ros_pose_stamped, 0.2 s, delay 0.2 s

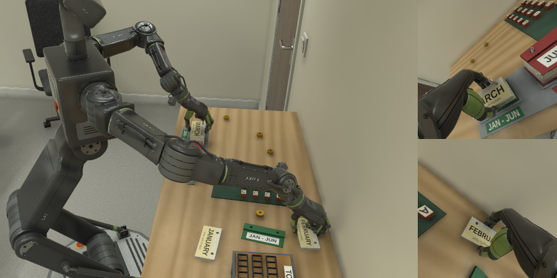R 511 -628 14, 1 0 -100, 88 -48 1, 51, tips 15 12 124, 24 78 125, 6 79 125, -10 42 56, -22 42 51. L 433 -33 53, 2 2 -100, -86 50 -1, 51, tips 15 -14 124, 24 -80 125, 6 -80 125, -10 -42 56, -22 -42 51. Base. Camera -155 -1224 880, 40 74 -55, 89 -45 3
right_pose: {position: {x: 0.5114, y: -0.6282, z: 0.0143}, orientation: {x: 0.859, y: 0.512, z: 0.003, w: 0.001}}
right_gripper: {position: 0.0513}
right_thumb: {thumb_x: 0.0147, thumb_y: 0.0123, thumb_z: 0.1242}
right_index: {index_x: 0.0240, index_y: 0.0784, index_z: 0.1252}
right_middle: {middle_x: 0.0065, middle_y: 0.0788, middle_z: 0.1250}
right_ring: {ring_x: -0.0104, ring_y: 0.0419, ring_z: 0.0561}
right_little: {little_x: -0.0220, little_y: 0.0417, little_z: 0.0509}
left_pose: {position: {x: 0.4325, y: -0.0330, z: 0.0526}, orientation: {x: -0.498, y: 0.867, z: 0.002, w: 0.012}}
left_gripper: {position: 0.0512}
left_thumb: {thumb_x: 0.0150, thumb_y: -0.0141, thumb_z: 0.1240}
left_index: {index_x: 0.0236, index_y: -0.0802, index_z: 0.1252}
left_middle: {middle_x: 0.0063, middle_y: -0.0803, middle_z: 0.1251}
left_ring: {ring_x: -0.0100, ring_y: -0.0424, ring_z: 0.0561}
left_little: {little_x: -0.0218, little_y: -0.0416, little_z: 0.0507}
base: {forward: 0.0000, left: 0.0000, turn_left: 0.000}

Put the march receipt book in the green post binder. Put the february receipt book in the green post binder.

right_pose: {position: {x: 0.5107, y: -0.6286, z: 0.0253}, orientation: {x: 0.859, y: 0.512, z: 0.003, w: 0.002}}
right_gripper: {position: 0.0364}
right_thumb: {thumb_x: 0.0157, thumb_y: 0.0283, thumb_z: 0.1223}
right_index: {index_x: 0.0227, index_y: 0.0712, index_z: 0.1245}
right_middle: {middle_x: 0.0062, middle_y: 0.0726, middle_z: 0.1240}
right_ring: {ring_x: -0.0106, ring_y: 0.0421, ring_z: 0.0560}
right_little: {little_x: -0.0213, little_y: 0.0410, little_z: 0.0513}
left_pose: {position: {x: 0.4321, y: -0.0330, z: 0.0516}, orientation: {x: -0.497, y: 0.867, z: 0.003, w: 0.012}}
left_gripper: {position: 0.0366}
left_thumb: {thumb_x: 0.0150, thumb_y: -0.0171, thumb_z: 0.1240}
left_index: {index_x: 0.0236, index_y: -0.0778, index_z: 0.1252}
left_middle: {middle_x: 0.0063, middle_y: -0.0779, middle_z: 0.1251}
left_ring: {ring_x: -0.0105, ring_y: -0.0419, ring_z: 0.0567}
left_little: {little_x: -0.0210, little_y: -0.0408, little_z: 0.0513}
